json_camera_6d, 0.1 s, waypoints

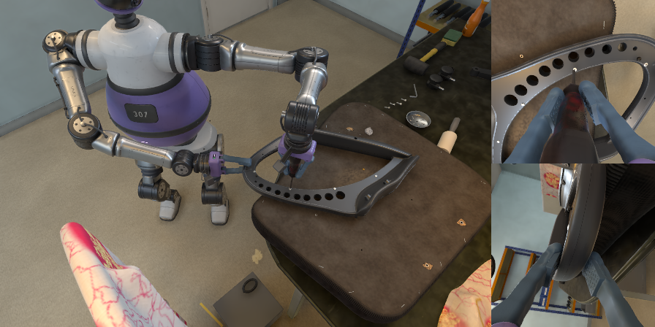R 4 8 1046, 100 5 -3, 0 58 82, 24. L 133 20 884, 3 59 81, -93 -28 24, 16. Camera 983, -3 -59 -81
{"right": {"position": [0.004, 0.008, 1.046], "rotation": [-0.054, 0.814, -0.578, -0.005, 0.579, 0.815], "gripper": 0.024}, "left": {"position": [0.133, 0.020, 0.884], "rotation": [-0.364, 0.760, -0.538, -0.931, -0.275, 0.241], "gripper": 0.016}}

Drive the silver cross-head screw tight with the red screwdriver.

{"right": {"position": [0.004, 0.009, 1.047], "rotation": [-0.054, 0.808, -0.586, -0.003, 0.587, 0.810], "gripper": 0.000}, "left": {"position": [0.135, 0.018, 0.884], "rotation": [0.464, 0.707, -0.534, -0.885, 0.393, -0.249], "gripper": 0.000}}
